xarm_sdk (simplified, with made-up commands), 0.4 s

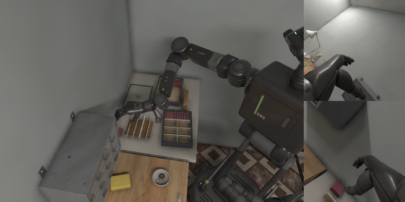R 453 -523 149, 40 -36 -84, 75 -40 53, 69, tips 15 5 125, 23 89 126, 6 89 125, -10 40 66, -21 39 60. L 511 95 479, 37 -92 15, -84 -40 -36, 96, tips 15 12 123, 21 -106 124, 4 -106 125, -13 -107 122, -28 -104 102. Camera 807 170 1075, -42 -55 -72, -79 61 0
right.set_servo_cartesian([453.4, -522.9, 148.8, 148.0, 6.1, 58.2])
right.set_gripper_position(615)
right.move_thumb(15.3, 4.7, 124.8)
right.move_index(23.4, 88.7, 125.6)
right.move_middle(6.3, 89.4, 125.3)
right.move_ring(-9.7, 40.3, 66.3)
right.move_little(-21.4, 39.3, 59.8)
left.set_servo_cartesian([511.4, 95.5, 479.4, -66.8, -67.0, -179.5])
left.set_gripper_position(850)
left.move_thumb(15.0, 12.0, 123.1)
left.move_index(21.1, -105.6, 124.2)
left.move_middle(4.0, -106.2, 125.3)
left.move_ring(-12.6, -106.9, 121.5)
left.move_little(-28.1, -104.4, 102.2)

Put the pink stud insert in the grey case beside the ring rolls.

right.set_servo_cartesian([454.5, -503.0, 128.3, 158.8, -16.6, 34.3])
right.move_thumb(15.3, 4.5, 124.8)
right.move_index(23.4, 88.9, 125.6)
right.move_middle(6.3, 89.6, 125.3)
right.move_ring(-9.7, 40.3, 66.4)
right.move_little(-21.0, 39.3, 60.1)
left.set_servo_cartesian([511.4, 95.4, 479.2, -66.8, -67.0, -179.6])
